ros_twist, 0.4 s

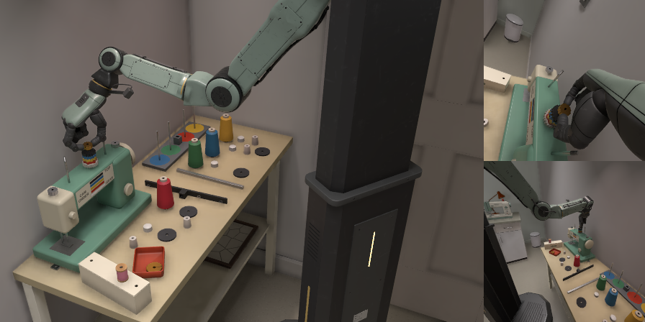R 490 489 280, 0 0 -100, -11 99 0, 9, tips 23 35 129, 25 74 130, 8 54 75, -14 52 68. Base. Camera -918 764 1102, 74 -41 -54, -48 -88 0

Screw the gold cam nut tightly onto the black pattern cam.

twist: {linear: {x: 0.000, y: 0.000, z: -0.005}, angular: {x: 0.00, y: 0.00, z: 0.00}}
gripper: {position: 0.000}
thumb: {thumb_x: 0.000, thumb_y: 0.000, thumb_z: 0.000}
index: {index_x: 0.000, index_y: 0.000, index_z: 0.000}
middle: {middle_x: 0.000, middle_y: 0.000, middle_z: 0.000}
ring: {ring_x: 0.000, ring_y: 0.000, ring_z: 0.000}
cmd_vel: {linear: {x: 0.000, y: 0.000}, angular: {z: 0.000}}
